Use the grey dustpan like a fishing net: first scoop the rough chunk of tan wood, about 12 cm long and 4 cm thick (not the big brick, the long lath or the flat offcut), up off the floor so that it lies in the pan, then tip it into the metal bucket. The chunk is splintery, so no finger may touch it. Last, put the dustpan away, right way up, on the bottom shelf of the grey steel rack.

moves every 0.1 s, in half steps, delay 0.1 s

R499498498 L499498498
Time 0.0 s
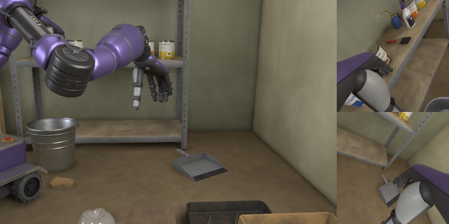C514 R479577624500600500544500590168t526482716i537682718m507683719r478684713l451681680e433525477 L335533734500600500457500410168t526518716i537318718m507317719r478316713l451319680e261554663

R499498498 E506491
E518472
E530454
E532452
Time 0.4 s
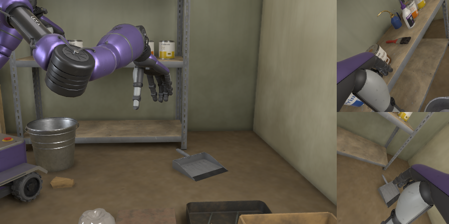C514 R479577624500600500543500590168t526482716i537682718m507683719r478684713l451681680e433524477 L335533734500600500457500410168t526518716i537318718m507317719r478316713l451319680e261554663

E522467
hold
hold
hold
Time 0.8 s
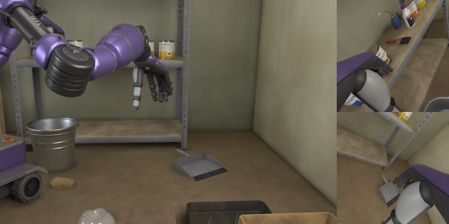C514 R479577624500600500543500590168t526482716i537682718m507683719r478684713l451681680e433524477 L335533734500600500457500410168t526518716i537318718m507317719r478316713l451319680e261554663

hold
hold
hold
hold
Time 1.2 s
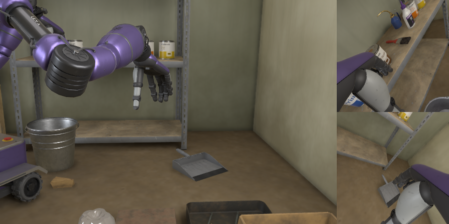C514 R479577624500600500543500590168t526482716i537682718m507683719r478684713l451681680e433524477 L335533734500600500457500410168t526518716i537318718m507317719r478316713l451319680e261554663

Ri498500500m500483500r500494501
Ri494500500m500439486r499460498l502478509
Ri491500499m502405447r502401464l508426505
Ri492500499m504419421r504399421l513393464
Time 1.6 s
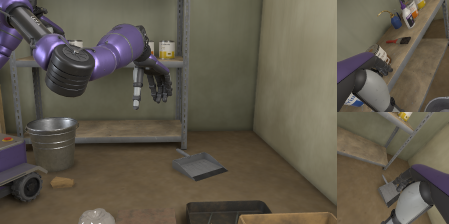C514 R479577624500600500544500590152t526482716i533682718m507637712r477654713l452666687e433524477 L335533734500600500457500410168t526518716i537318718m507317719r478316713l451319680e261554663

Rm503460437r504439415l509419420
Rr502485449l504468429
Rm501498489r501499485l500499462
Rm500500492r501500496l501501489
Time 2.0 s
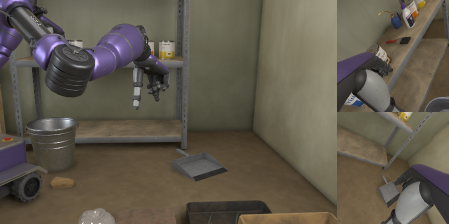C514 R479577624500600500544500590121t526481716i526682717m510576638r482569625l462566616e433525477 L335533734500600500457500410168t526518716i537318718m507317719r478316713l451319680e261554663

Rr501500496l501501495
Rt500502501i500492502r500501493l501501497
R504504502502498499500t500510502i500482502 L497496495502500499500e490506506
R509510507501494497500t500513502i500483502 L495494491506500499500e478510513
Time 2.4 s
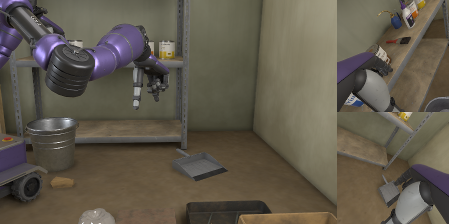C514 R479577624500600500544500590120t526481716i526680718m510576630r483569619l463569605e433524477 L335533734500600500457500410168t526518716i537318718m507317719r478316713l451319680e261554663

R518522515500488496500t500513501i500488500 L490490483510502497500e460518519
R527530526502482492500i500489500 L485488474514502496500e444524527
R538544536504476491500i500489500 L479486468520502495500e430530530
R545558543504472488500t500504498i500489500 L475486462524504493500e419532532
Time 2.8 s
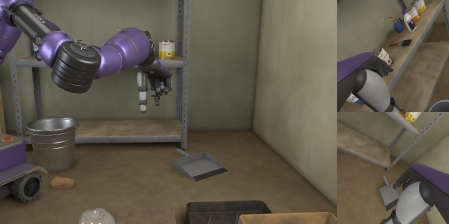C514 R484583629504600499532500595092t527498719i526657720m510576630r483570616l463569604e437522480 L333531731503599511456511411168t526518716i537318718m507317719r478316713l451319680e253557667

R549562550508470486500t500510500i500489500 L472490461525506492500e409528536
R546562554510470485500t500511500i500489500 L470492462525506495500e405522540
R541560557511472484500t500512500i500489500 L469498467523506496500e411520527
R536560560512474486500t500511500i500488500 L470504474523506496500e416524508
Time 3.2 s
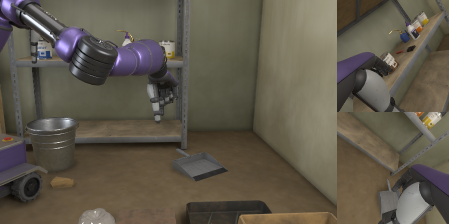C514 R495598640512599499508500600075t527508718i527642720m510576630r483570616l463569604e447518491 L327528724510593535456536418168t526519716i537318718m507317719r478316713l451319680e233564675

R530560561512476486500t500511500i500488495 L471508475522508498500
R527558565510478485500t500511500i500488488e489562574 L470508476524508497500
R524558567508478486500t500511500i502488481e486564583 L468510477526508496500
R523558570508478486500t500511500i502489484 L468512477527506498500
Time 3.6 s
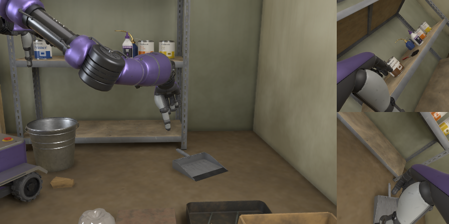C514 R502611653518598502491499600055t527520718i527627714m510576630r483570616l463569604e450525507 L321528720514584552454552428168t526519716i537318718m507317719r478316713l451319680e213569675

R523562573506478487500t500510498i501497491 L471514478527506498500
R525560576505478485500t500511491i501497498 L468512477528508497500
R526558578504478484500t501511486i500498500 L469512479526508496500e388494504
R526560578504478484500t501511482i500497500 L470512481526508496500e397488508
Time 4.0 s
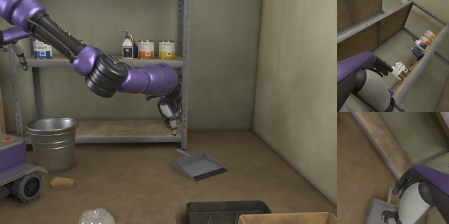C514 R509627671525597506470502595034t527537712i529618698m510576630r483570616l463569604e449534528 L314530716520567572454571447168t526519716i537318718m507317719r478316713l451319680e189572674

R527558580502480485500t501511490i500497499 L474512483522506498500e412486508
R526558575502480485500t500510500i501490496m500500496r500501496l500500497 L477512486518504499500e430486507
R525548569503482486500t500498502i500499500m500501500r500501499l500499500 L483506491513504499500e449486507
R520540558503486486500t501498495 L490506494508504502500e469490507
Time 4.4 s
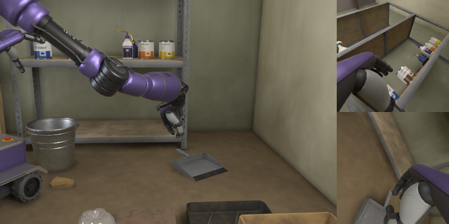C514 R516640688531595510454505589018t528550702i530612696m511576627r483570614l463569603e447538556 L309531713525551582455581463168t526519716i537318718m507317719r478316713l451319680e169570674

R514530543502490487500t501499493r500500502 L495504496504502502500e486494508
R507516528503494489500t501503496m500500501 Le499496505
R502506515t500505499i501492497m500500498r500500498l501501498
R498500504502500496500t500500501i500500499m500500501r499500500l500501500
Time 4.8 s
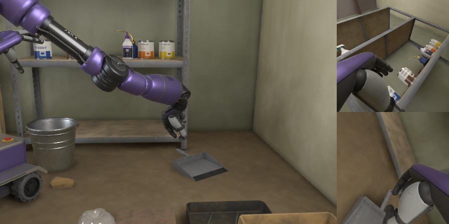C514 R520647696535593513448508585021t529548696i529615698m511576630r483570616l463568604e444537574 L308531712526549583454582466168t526519716i537318718m507317719r478316713l451319680e165569674

R497498499t500499500m500500501r500500501l500500501
Rt500499500r500500501
Ri499501501
L499498498
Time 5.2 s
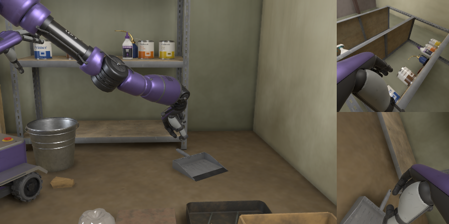C514 R520647697536592513448508585021t529549696i529615697m511576630r483570616l462568604e444537574 L308531712526549583454582466168t526519716i537318718m507317719r478316713l451319680e165569674

hold
R498494497 L499496498
hold
hold
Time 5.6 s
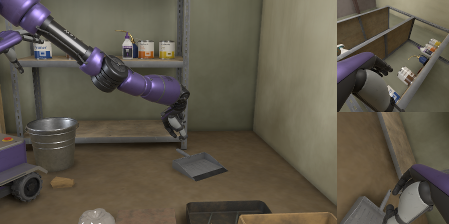C514 R520647697536592514448508585021t529549696i529616698m511576630r483570616l462568605e444537573 L308531712526549583454582466168t526519716i537318718m507317719r478316713l451319680e165569674

hold
hold
Le497508483
Le494516459
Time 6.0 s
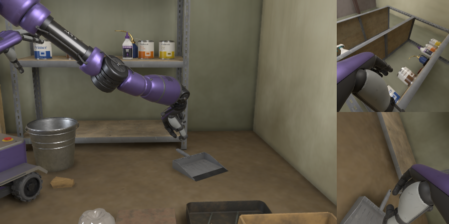C514 R520647696536592514448508585021t529549696i529616698m511576630r483570616l462568605e444537573 L308531712526549583454582466168t526519716i537318718m507317719r478316713l451319680e165569674

Le494520450
L498498497e494518448
Le493518446
Le496516446
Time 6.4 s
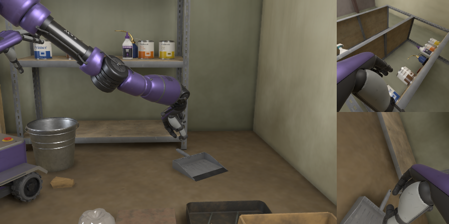C514 R520647696536592513448508585021t529549696i529616698m511576630r483570616l462568605e444537573 L308531712525550583453581465168t526519716i537318718m507317719r478316713l451319680e164573663

Le496514446
Le496508463
hold
hold
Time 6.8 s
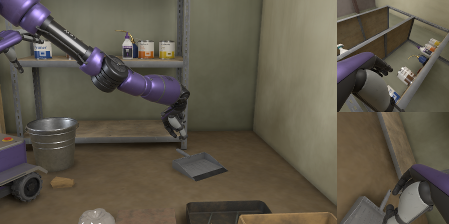C514 R520647696536592514448508585021t529549696i529616698m511576630r483570616l462568605e444537573 L308531712526550583453581465168t526519716i537318718m507317719r478316713l451319680e164577651

hold
hold
hold
R498506497e488510531 L501508497e506518455
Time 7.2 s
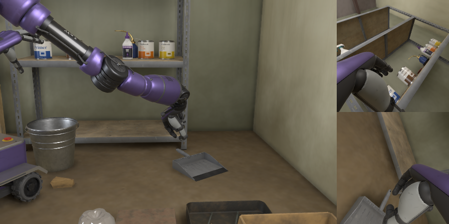C514 R520647696536592514448508585021t529549696i529616698m511576630r483570616l462568605e444537573 L308531712526549583454582466168t526519716i537318718m507317719r478316713l451319680e163577651

R496526493e483534531 L501524497498500501500e510544389
R493548492498500501500e483552531 L500544496e514556356
R494558494e485560533 L498552497e514554352
R499550498e489556528 L498550497e515544370
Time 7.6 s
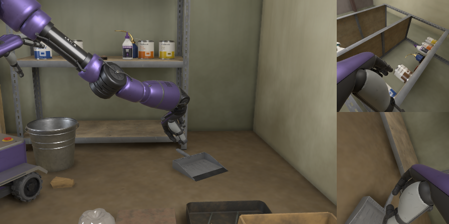C514 R519653695535593513447508585021t529549696i529616698m511576630r483570616l462568605e442544574 L308537712525552582452580464168t526519716i537317718m507317719r478316713l451319680e166585630

R500540500e493552523 L498542497e519536388
R498532501e495550519 L499536498e527532405
R498532501e495550519 L499536498e534526401
R502524503e497548518 L499528498e543522397
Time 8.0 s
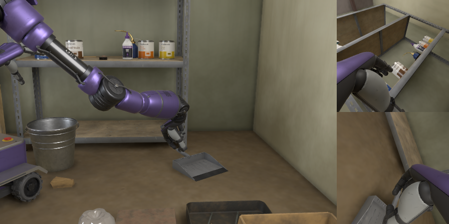C514 R519665695535593513448508585021t529549696i529616698m511576630r483570616l462568605e441557574 L308548712526551582452581465168t526519716i537317718m507317719r478316713l451319680e170593604

R503508505e499540514 L499514498502500496500e553514405
R504492507502500499500 L499498498e543500432
hold
L499494498502498499500
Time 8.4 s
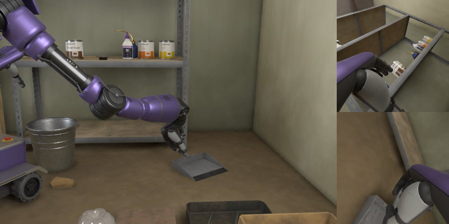C514 R520667696536592513448508585021t529549696i529616698m511576630r483570616l462568605e441566573 L308551712526550582453581465168t526519716i537318718m507317719r478316713l451319680e178596584

L499504498
hold
R496502498t500506500i501492500
R497510499i501489500
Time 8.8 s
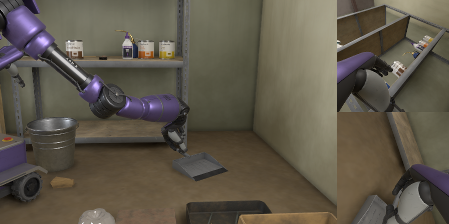C514 R520667697536592514448508585020t529549696i529616698m511576630r483570616l462568605e441566573 L308551712526550583453582466168t526519716i537317718m507317719r478316713l451319680e179595582

R498528497i501494500
R496546498499502498500t500502500i500495500
R496550498t500503500i500499499
R496550498t501502498i501493497m500500499r500500498l501500498
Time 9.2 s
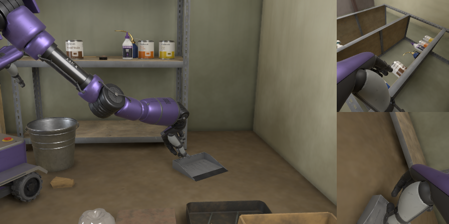C514 R520673696535593513448508585011t529555696i530608699m511576630r483570616l462568605e440566576 L308551712526550583454582466168t526519716i537317718m507317719r478316713l451319680e179595582

R496542498t500501500i500496500m500500501r499500500l501500500
R497532499t500503500i501496500m499501501r500500501
R497522499i501497501m499501501r500500501
R499510498t500504500i501495500
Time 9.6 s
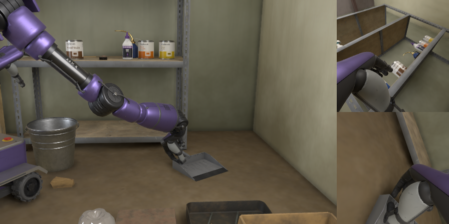C514 R519683696536593513448508585006t529557695i531604698m511576630r482570615l463568604e438566583 L308551712526550583454582466168t526519716i537317718m507317719r478316713l451319680e179595582

R498504497t500504500i501495500
Rt500504500i501495500
Rt500503500i501495500
Rt500503500i501495500
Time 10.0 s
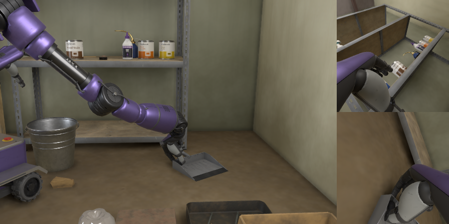C514 R519686696536592513448508585000t530563696i533598699m510576630r483570616l463568604e437566584 L308551712526550583454582466168t526519716i537317718m507317719r478316713l451319680e179595582

Rt500504500i501494500
Rt500504500i500496500
Rt500504500i499500499
Rt500505498i500494497m500500499r500500499l500500499
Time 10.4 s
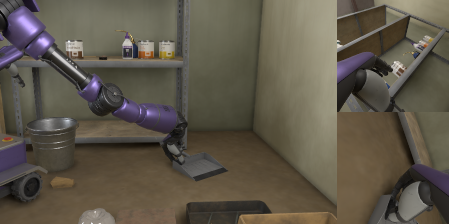C514 R519685696536592513448509585000t530566696i533593699m510576630r483570616l463568604e437566584 L308551712526550583454582466168t526519716i537317718m507317719r478316713l451319680e179595582

Rt501513494i502485492m500500495r500500495l501501496
R499496498t503520490i504477487m501499494l501501495
Rt503521489i504478486m501500494r500500495l502501495
Rt503522490i504477487m501500494r500500495l501501496
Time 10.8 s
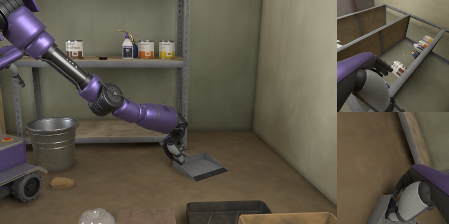C514 R519686696536592513448508585000t529568695i532591698m511576625r483570611l463569600e437566584 L308551712526550583454582466168t526519716i537317718m507317719r478316713l451319680e179595582

Rm500500494r500501495l501501496
Rm500500495r500501495l500501496
Rm500500495r500501495l500501496
R496496498499504498500m500500495r499501495l500501496
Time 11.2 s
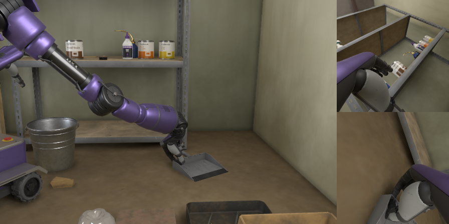C514 R519686696536592513448508585000t530568695i533591698m511576618r483571605l463570595e437566584 L308551712526550583454582466168t526519716i537317718m507317719r478316713l451319680e179595582

R493496497499508498500m500500495r499501495l500501496
R488496496500512500500i504478486m500501496r499502496l500501497
R483496494500518500500
R478496490499526498500m500502498r500503498l500501499
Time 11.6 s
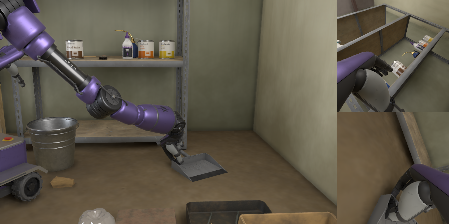C514 R518686696537592511453508588000t529568695i533591698m512577612r483572600l462572590e436569580 L308551712526550583454582465168t526519716i537317718m507317719r478316713l451319680e179595582

R472496489499532498500
R468496489501534497500
R466496490501534497500
R464496491499534498500
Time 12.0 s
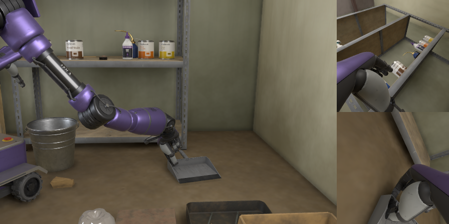C514 R513685693538592502475508596000t529568695i532591698m512579610r483574598l461573589e431576568 L308551712526550583453582465168t526519716i537317718m507317719r478316713l451319680e179595582

R467496492499534498500
R469498491499536498500
R468500489498536497500
R466498490496534498500
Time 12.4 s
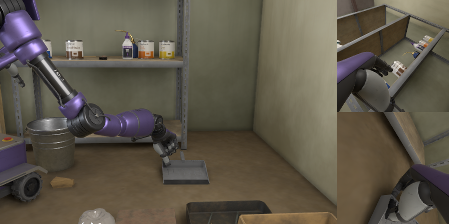C514 R506685690536593493502507600000t529568695i532591698m512579610r483574598l461573589e421584563 L308551712525550583453581465168t526519716i537317718m507317719r478316713l451319680e179595582

R468498489496534498500
R468498489495534499500
R468500489493536497500
R468498489493536497500
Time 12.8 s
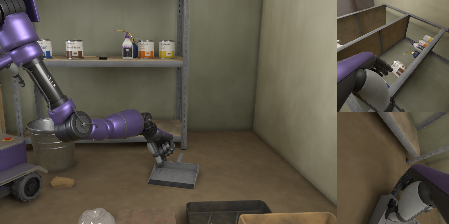C514 R498685687532593483532506595000t529568695i532591698m512579610r483574598l461573589e407591564 L308551712525550583453581465168t526519716i537318718m507317719r478316713l451319680e179595582

R466498490493536497500
R466500490495536499500e457508545
R464498491495536499500e486500534
R468498489493536500500e500494531
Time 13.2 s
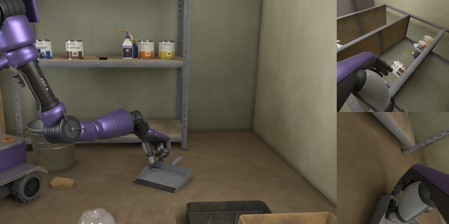C514 R491685683526593475557506582000t529568695i532591698m512579610r483574598l461573589e394596569 L308551712525550583454582465168t526519716i537317718m507317719r478316713l451319680e179594582

R468500489493534500500e504492535
R469498491494534501500e512490535
R469498491494534501500e517488536
R468498489495536503500e514486543
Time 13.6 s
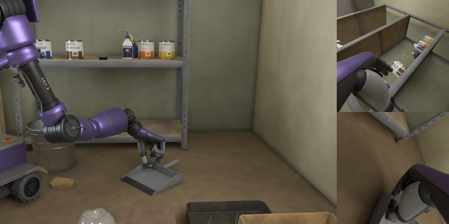C514 R484685681519593468577506563000t529568695i532591698m512579610r483574598l461573589e393596571 L308551712526550583454582465168t526519716i537318718m507317719r478316713l451319680e179594582

R467498487495536503500e513486546
R468498489493536504500e511486549
R468500489494536506500e515484552
R471498490494532506500e509484550
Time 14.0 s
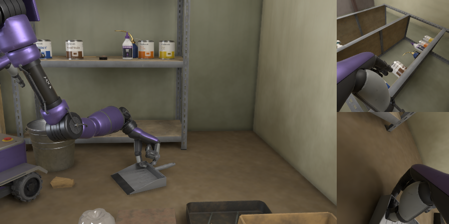C514 R477685678511593465590505543000t529568695i532591698m512579610r483574598l461573589e395595575 L308551712526550583454582466168t526519716i537317718m507317719r478316713l451319680e179595582

R476496491496528505500t502518492i503482490r499501499e508482549
R479500492494522506500t501507497i501493496r500501500e511482545
R484500493496516505500t500499500i499501500r500499500e511486538
R489500497496510505500t499498500i497502500r500499500e515488528
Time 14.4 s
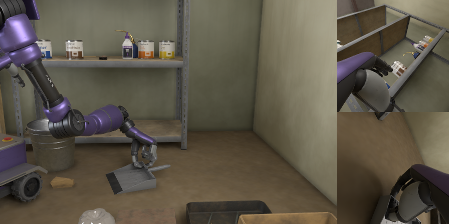C514 R471685676502593463598506521000t529567696i534591698m512579610r483575598l461573589e396593580 L308551712526550583454582466168t526519716i537318718m507317719r478316713l451319680e179594582

R495498499t500497500i499503500e518488522
Rt500496500i499504500e513490518
Rt500488500i498515499m500501506r500499503l500500504
Rt500481502i498521499m500500508r500497511l500499506
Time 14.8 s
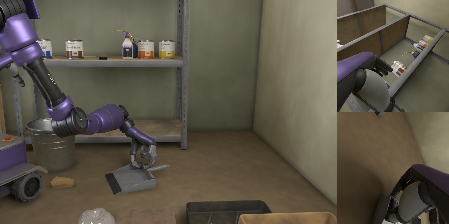C514 R470685675500592461598508518000t529564696i532595698m512579610r483574598l461573589e399592582 L308551712526550583454582466168t526519716i537317718m507317719r478316713l451319680e179595582

Rt500486502m500498508r500499509l501498505
Rt500495500i499508500m499497513r500499505l502497508
Rm499498511r500500504l501499505
Rt501502498m499500508l500500505
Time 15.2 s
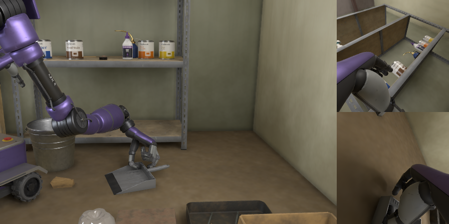C514 R470685675499592461598509518022t529548697i529615698m511576625r483571608l462570598e399591582 L308551712526550583454582466168t526519716i537317718m507317719r478316713l451319680e179595582

R501498502r500500504l500500503
Rm500500502r500500504
Rl501499502
Rr500499503
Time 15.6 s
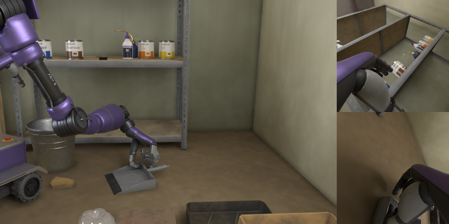C514 R470686676499592461598509518021t529549695i529616698m511576629r483571613l462570602e399591582 L308551712526550583454582466168t526519716i537317718m507317719r478316713l451319680e179595582

Rl501499501
R499494498l501499501
R499488498
R500480500
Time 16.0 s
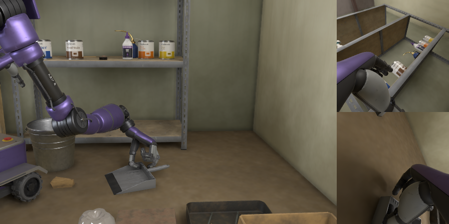C514 R470685675499592461598509518021t529549695i529616698m511576630r483570616l463569604e399591582 L308551712526550583454582466168t526519716i537317718m507317719r478316713l451319680e179595582

R500470500
R502460499
R502454496500496500500
R501458495503490501500
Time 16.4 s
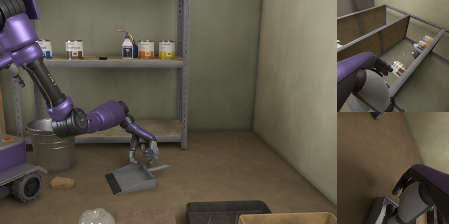C514 R470678675500592462598508519021t529549695i529616698m511576630r483570616l463568604e399592580 L308551712526550583454582466168t526519716i537317718m507317719r478316713l451319680e179595582

R503468493504484502500
R507478491507478503500
R509488488508472505500
R510496485510470506500e529498431
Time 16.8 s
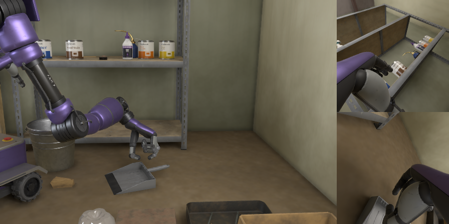C514 R471672674505594466594507533021t529549695i529616698m511576630r483570616l463568604e402593571 L308551712526550583454582466168t526519716i537317718m507317719r478316713l451319680e179595582

R511498484513470506500e531494428
R509496483513468506500
R510496485511468507500
R511498484511468507500
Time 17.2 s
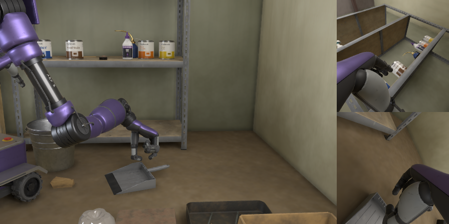C514 R473671672509596474584507554021t529549695i529616698m511576630r483570616l463568604e408592553 L308551712526550583454582466168t526519716i537317718m507317719r478316713l451319680e179595582

R511498484512468509500
R510498485512468509500
R511498484511468510500
R511496484511468510500
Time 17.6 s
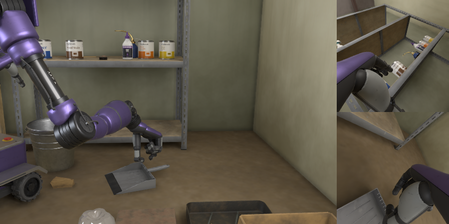C514 R476672669509598483564507576020t529549695i529616698m511576630r483570616l463568604e416587538 L308551712526550583454582466168t526519716i537317718m507317719r478316713l451319680e179595582

R512494486512468512500
R512496486512468512500
R514498485510470513500
R512496486510470513500
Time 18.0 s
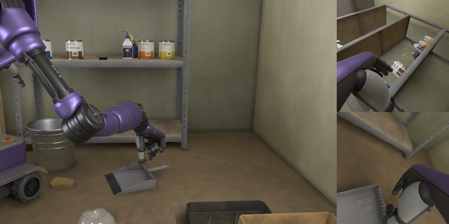C514 R477672667506599490542506591021t530549695i529616698m511576630r483570616l463568604e428577528 L308551712526550583454582466168t526519716i537317718m507317719r478316713l451319680e179595582

R512494486508470514500
R514494485508470514500
R514496485506470515500
R514496485506470515500
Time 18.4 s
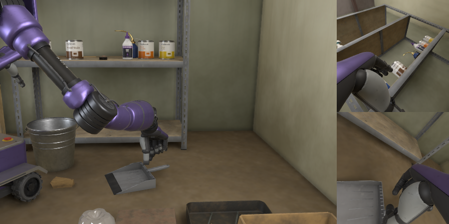C514 R479672664499600495517505598021t530549695i529616698m511576630r483570616l463568604e440566523 L308551712526550583454582466168t526519716i537317718m507317719r478316713l451319680e179595582

R513496487505470513500
R513496487504470514500
R513496487502472515500
R513496490501472513500
